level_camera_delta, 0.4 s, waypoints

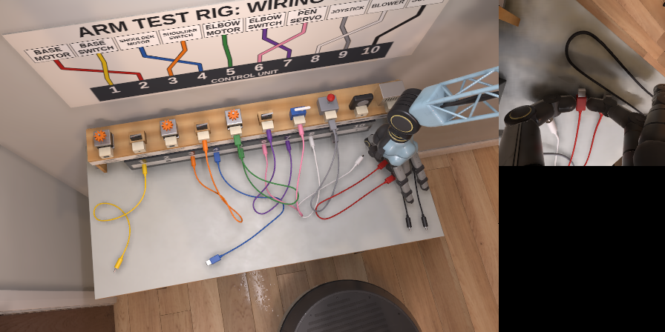R 402 1150 363, 8 98 -16, 61 -17 -78, 15, tips 0 -21 157, 30 122 159, 0 17 157, -30 123 159. Base. Camera 1157, 0 96 30, 100 0 0

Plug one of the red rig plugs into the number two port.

R500501500500500500496t500504502i500503498m500498502r500502498 B500500500
